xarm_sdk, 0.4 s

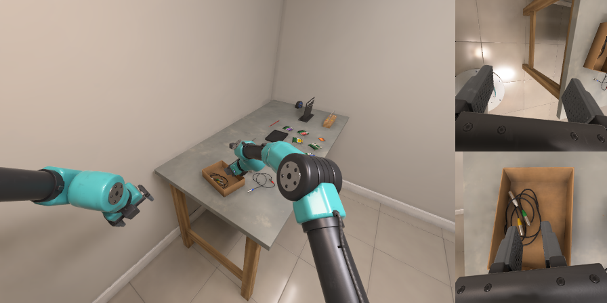R 780 177 103, 32 66 -68, 90 -43 1, 28. L 370 391 240, 45 13 -88, 79 -52 33, 94. Camera 56 20 719, 80 19 -56, 23 -97 0
right.set_servo_cartesian([779.5, 177.3, 102.5, 179.2, -47.5, 65.2])
right.set_gripper_position(253)
left.set_servo_cartesian([369.9, 390.9, 239.7, 159.7, -19.6, 64.0])
left.set_gripper_position(850)

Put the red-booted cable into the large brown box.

right.set_servo_cartesian([778.6, 75.9, 94.9, 179.1, -46.8, 64.3])
left.set_servo_cartesian([369.9, 390.9, 239.8, 159.7, -19.6, 64.0])
